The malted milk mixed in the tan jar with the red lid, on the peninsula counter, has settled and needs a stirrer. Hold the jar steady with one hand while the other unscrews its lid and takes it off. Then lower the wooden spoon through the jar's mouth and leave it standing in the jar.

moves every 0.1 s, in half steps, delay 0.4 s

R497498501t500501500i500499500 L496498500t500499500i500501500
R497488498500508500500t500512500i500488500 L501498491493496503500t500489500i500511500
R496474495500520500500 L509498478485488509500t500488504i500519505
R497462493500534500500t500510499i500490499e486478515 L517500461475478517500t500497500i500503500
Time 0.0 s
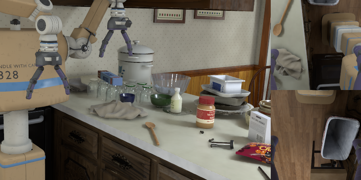C512 R427571563500600500577500564126t500426646i500574647e376490540 L481540625500600500424500435126t500575646i500426647e465476679

R499454490500550500500t500502500i500501500e482472522 L524502447465472523500t500500499i500501499
R499452487500562500500t500509502i500482502e482474522 L531504432454464528500i500497497
R496460488500570500500t500499500i500497500e486480519 L538502420447456535500t500498499i500500499
R496474488500570500500t500500499e491488514 L548494417442446546500t500490502i500514502
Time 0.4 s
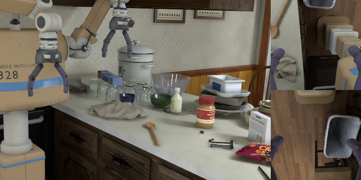C512 R427567562500600500583500556109t500437646i500562647e376489540 L483540621495600493428492431109t500565648i500438649e468477680

R496488491500560500500t500502500i500495500 L556486422442442555500t500473502i500540500
R497498493500550500500t500521501i500469498 L565478427441438564500t500492501i500511501
R496504495500536500500t500502500i500499500 L568474434442438570500t500510498i500485498
R495504497500520500500t500494499i500512499 L571476450447442573500i500475498
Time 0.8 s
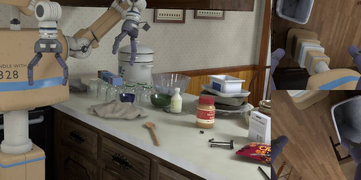C512 R427558559500600500600500507099t500440647i500555648e371483545 L492541604479585452462447424107t500563647i500439648e487497689

L580480467447446577500t500510498
R494498501498502499500 L587486489449450581500
L595492503450452587500
R497498501500500500500 L599498512450454587500
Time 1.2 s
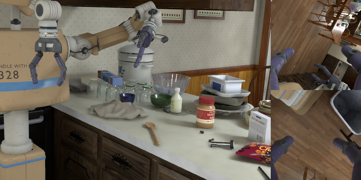C512 R427559558500600500598500479086t500446647i500548648e372485543 L507536589476545414527418449101t500561647i500443648e496524696

L598504517450456587500e475612503
L592520530448460586500e465618495
L589542547448464583500
L581556558448468578500
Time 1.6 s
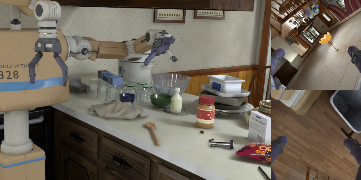C512 R427559558500600500598500479100t500441646i500557647e372485543 L528533588495502400582442495109t500564646i500437647e494550700

L580566565448470578500
L576564567449472574500
L576560567447472573500
L574544577438472568500
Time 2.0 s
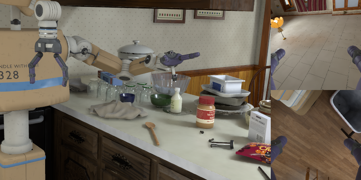C512 R427559558500600500598500479100t500441646i500558647e372485543 L546539596525475406596495527110t500564646i500437647e488568699

L569518589428472558500
L561500602419472550500
L551494610410472542500
L538504612404474536500
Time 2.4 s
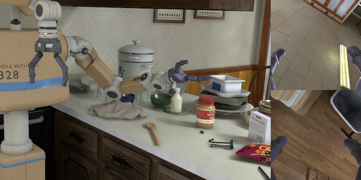C512 R427559558500600500598500479100t500441646i500558647e372485543 L566554613563464431572562532110t500564646i500437647e474593689

L528518612402474533500
L516538607401474530500
L503554601399474526500
L491572589396474522500
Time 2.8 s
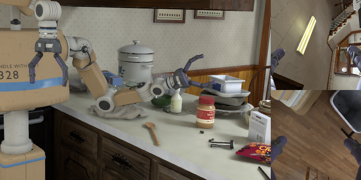C512 R427559558500600500598500479100t500441646i500558647e372485543 L577554634584457466546589499110t500564646i500437647e468602676

L483586576398474519500
L473590558405474516500
L466592542412474513500
L466580528425476510500
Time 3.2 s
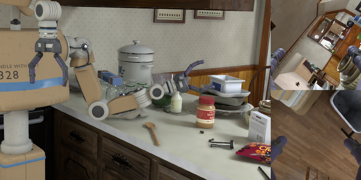C512 R427559558500600500598500479100t500441646i500558647e372485543 L580568659594470516533570436110t500564646i500437647e461607648

L469568516438480508500
L472554511451484507500
L479540508465488504500
L486522508479490503500
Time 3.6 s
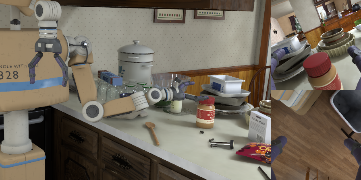C512 R427559558500600500598500479100t500441646i500558647e372485543 L575586668591495541540529413110t500564646i500437647e457605633

L493506503492496502500
hold
hold
hold
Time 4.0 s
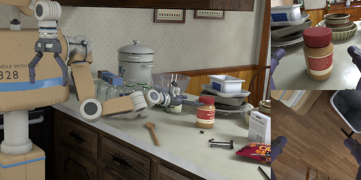C512 R427559558500600500598500479100t500441646i500558647e372485543 L570598671586513549549501413110t500564646i500437647e456601623

hold
R494498501 L496494500
R493496500 L494492501
R493496500 L494492501
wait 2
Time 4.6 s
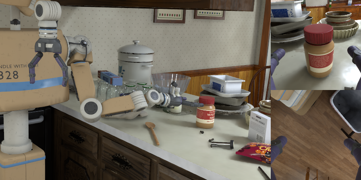C512 R427559558500600500598500479100t500441646i500558647e372485543 L570598671586514549550500413110t500564646i500437647e456601623

L499498502
L510512504
L521528508499500497500
L535546512500500496500
L544556516503500495500
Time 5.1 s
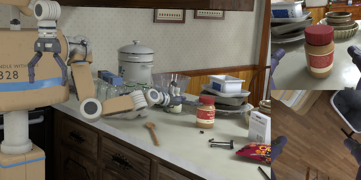C512 R427559558500600500598500479100t500441646i500558647e372485543 L569598671586514549550500413110t500564646i500437647e456601623

L550554522503500495500
L552542526503500495500
L551530528502502497500
L548522528502502497500
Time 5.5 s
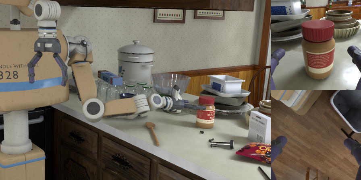C512 R427559558500600500598500479100t500441646i500558647e372485543 L575606673586512550550500413110t500564646i500437647e461601628

R494498501 L543510525
L537502521
L532498520
L527496517
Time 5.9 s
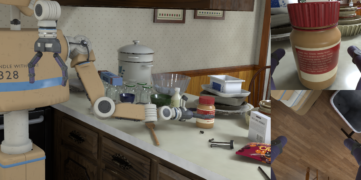C512 R427559558500600500598500479100t500441646i500558647e372485543 L586614678586508550550500413110t500564646i500437647e469600634

L514496511
hold
hold
hold
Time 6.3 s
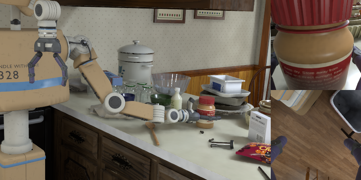C512 R427559558500600500598500479100t500441646i500558647e372485543 L594616683586507550550500413110t500564646i500437647e479596640

hold
hold
Lt500487500i500511500
hold
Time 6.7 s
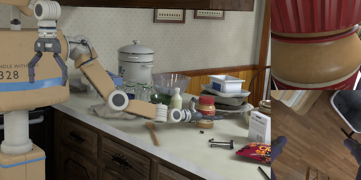C512 R427559558500600500598500479100t500441646i500558647e372485543 L597617684587507550550500413110t500564646i500437647e481595642

Li500511500
Lt500496500i500511500
Lt500497500i500511500
Lt500496500i500511500
Lt500493500i500511500
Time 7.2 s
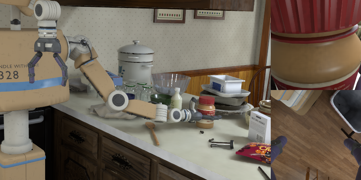C512 R427559558500600500598500479100t500441646i500558647e372485543 L597617684587507550550500413089t500552646i500447647e481595642

Lt500492500i500512500
Lt500492500i500512500
Lt500492500i500499500
Lt500494499i500510498
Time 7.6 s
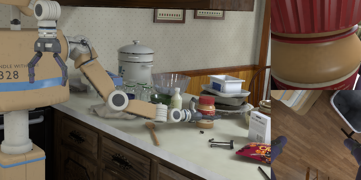C512 R427559558500600500598500479100t500441646i500558647e372485543 L597617684587507550550500413069t500547646i500461647e481595642

Lt500478495i500533488
Lt500464488i500552473
Lt500460485i500550471
Li500545476
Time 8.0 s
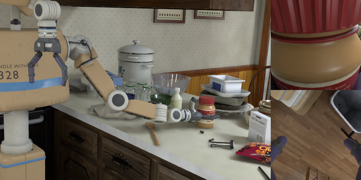C512 R427559558500600500598500479100t500441646i500558647e372485543 L597617684587507549550500413056t500539646i500466647e481595642

Lt500465487i500544477
hold
hold
hold
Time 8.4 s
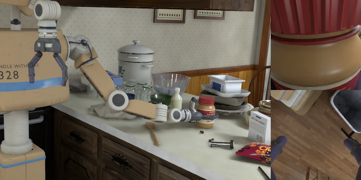C512 R427559558500600500598500479100t500441646i500558647e372485543 L597617684587507550550500413040t500533644i500477642e481595642

hold
hold
hold
hold
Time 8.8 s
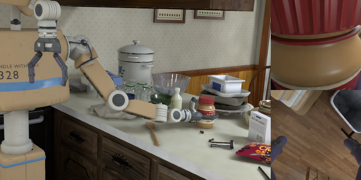C512 R427559558500600500598500479100t500441646i500558647e372485543 L597617684587507550550500413040t500533643i500477642e481595642

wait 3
R497490501 L496474500
R497482501500502500500e497490519 L495452497i500544479
R497484501 L489434491499504497500
R496492500 L478432479498510499500
L458452454500520500500
L439474431500528500500
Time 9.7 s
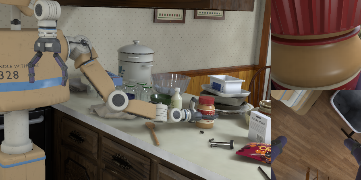C512 R427558558500600500598500479100t500441646i500558647e371484544 L597614684587507550550500413040t500533643i500477642e480595640

L424490414500536500500
L421492408501540498500
L417494403501544498500
L416494405500542500500
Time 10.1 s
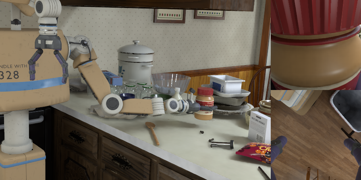C512 R427556558500600500598500478100t500441646i500558647e371483545 L591604676591507540540500408040t500533643i500477642e468601636

L414496403500544500500
L412494407500544500500
L410494410500542500500
L410494410500542500500e432508559
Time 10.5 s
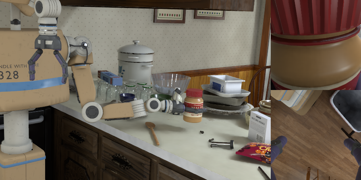C512 R427556558500600500598500478100t500441646i500558647e371483545 L575604656599507513513500401040t500533643i500477642e448609637

L409494412498544499500e440506588
L407494415498544499500e449502584
L404494416500542500500e459496580
L401492414500544500500e466492573
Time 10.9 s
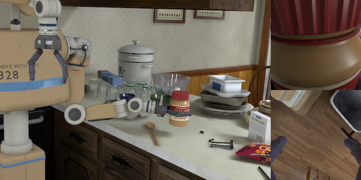C512 R427556558500600500598500478100t500441646i500558647e371483545 L559603638599507486486500401040t500533643i500477642e434610641

L400490418500544500500e474490557
L397490419500544500500
L395488422500544500500
L398486426500542500500
